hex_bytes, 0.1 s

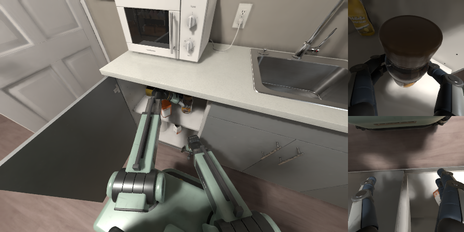R 135 868 346, 8 99 8, -93 4 37, 126, tips 0 -75 146, 12 74 147, -12 74 147. L 94 601 631, 81 55 22, 26 0 -97, 70, tips 0 47 146, 12 -41 147, -12 -40 146. Camera 1237, 0 77 64, 100 0 0

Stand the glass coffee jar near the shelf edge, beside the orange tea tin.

8008008008008008000008008008008008008008008008007CE8C87C97E47FF8158F4800800800800800800800800800
